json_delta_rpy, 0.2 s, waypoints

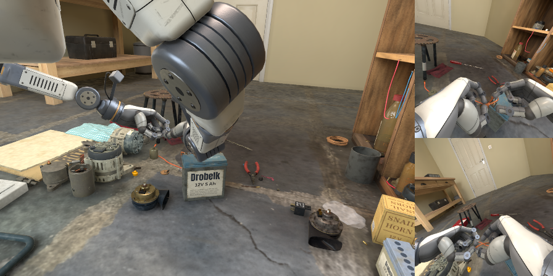R 319 135 200, -41 80 -44, 84 52 17, 6, tips 15 32 125, 15 62 125, 6 44 74, -10 40 66, -21 39 60. L 307 162 176, 49 -58 -65, -77 -64 -1, 0, tips 17 -37 106, 22 -53 108, 7 -45 63, -10 -43 56, -22 -42 51. Camera 116 -474 441, 43 83 -37, 89 -44 4

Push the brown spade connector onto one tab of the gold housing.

{"right": {"position": {"x": -3.0, "y": 5.3, "z": -3.0}, "rotation": {"roll": 0.0, "pitch": -0.1, "yaw": -0.1}, "thumb": {"thumb_x": 0.1, "thumb_y": 0.3, "thumb_z": 0.0}, "index": {"index_x": 0.3, "index_y": -0.4, "index_z": -0.1}, "middle": {"middle_x": 0.0, "middle_y": 0.0, "middle_z": 0.4}, "ring": {"ring_x": -0.1, "ring_y": -0.2, "ring_z": -0.8}, "little": {"little_x": 0.3, "little_y": 0.0, "little_z": 0.1}}, "left": {"position": {"x": -0.1, "y": 0.0, "z": 0.0}, "grip": 0.01, "thumb": {"thumb_x": 3.0, "thumb_y": -8.0, "thumb_z": -4.0}, "index": {"index_x": -1.6, "index_y": 8.0, "index_z": -5.9}, "middle": {"middle_x": 0.0, "middle_y": 0.0, "middle_z": -0.1}, "ring": {"ring_x": -0.3, "ring_y": 0.6, "ring_z": 0.2}, "little": {"little_x": 0.7, "little_y": 0.8, "little_z": 0.7}}}
